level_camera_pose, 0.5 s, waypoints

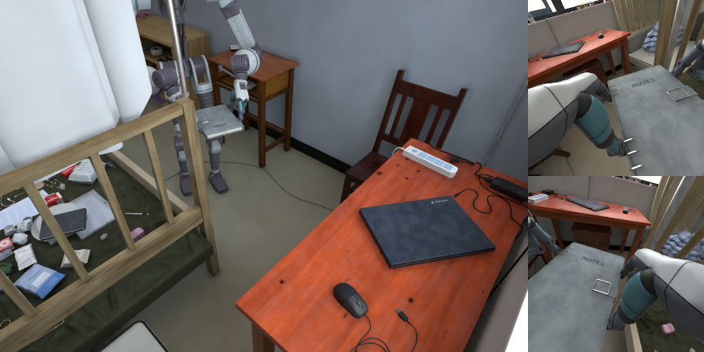R -324 834 1385, 31 94 14, 41 0 -91, 66, tips 13 0 153, 18 119 154, 8 54 83. L -151 834 1471, -29 95 -15, -46 -1 89, 71, tips 12 3 152, 18 -122 153, 8 -54 83. Base. Camera 1323, 0 64 77, 100 1 0
R419708596531594514541500409066t500500500i500500500m500500500 L462709618471595485454499589071t500500500i500500500m500500500 B500500500

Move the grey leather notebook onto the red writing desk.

R421708598531594515544500410051t509503501i503494502 L460708617470594485456500590056t509495501i503509502 B514567604
